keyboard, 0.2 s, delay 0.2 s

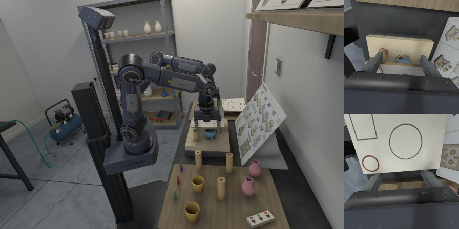R 114 495 787, 2 100 9, 98 0 -21, 90. L 163 496 1022, -2 100 -7, 98 0 -21, 90. Base. Camera 644, -5 45 89, 99 12 0

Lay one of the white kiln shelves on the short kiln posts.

R> a1 f7 x1 L> f7 x1
